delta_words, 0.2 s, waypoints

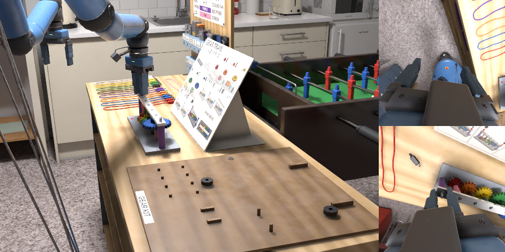R -179 417 1546, 0 100 0, 72 0 -69, 24. L -517 350 1759, 0 100 0, 95 0 -32, 94. Base. Camera 524, -1 34 94, 100 3 0

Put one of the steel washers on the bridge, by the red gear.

R right 1 up 16 near 2 tipaway 0 L right 0 cw 1 tipleft 1 B500501500
